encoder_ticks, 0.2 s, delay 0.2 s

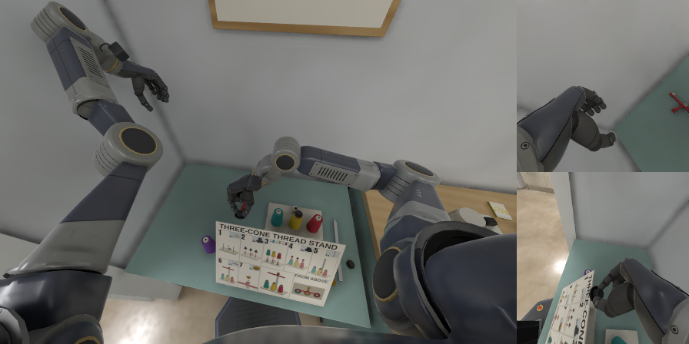R joints 40 69 -88 110 83 -64 21, 351 4 334, -40 14 -91, 57 81 -13, 7, tips 16 30 124, 16 59 125, 7 45 63, -10 43 56, -22 42 51. L joints 0 92 41 33 -16 -96 -47, 696 231 517, -6 -2 -100, -83 55 3, 50, tips 15 -15 124, 21 -79 126, 4 -79 125, -12 -80 122, -27 -82 109. Torso joints 717. Base. Camera 110 -14 822, 61 -10 -78, -16 -99 0
2501,2833,1049,3296,2997,1315,2286,7,16,30,124,16,59,125,7,45,63,-10,43,56,-22,42,51,2044,3096,2513,2424,1862,954,1515,50,15,-15,124,21,-79,126,4,-79,125,-12,-80,122,-27,-82,109,717,0,0,2048

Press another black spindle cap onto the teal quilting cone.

2624,2808,1005,3289,2992,1328,1972,0,16,35,123,16,55,124,7,44,65,-10,43,57,-21,42,52,2044,3096,2513,2424,1861,954,1515,50,15,-14,124,21,-79,126,4,-79,125,-12,-80,122,-27,-82,109,718,0,0,2048
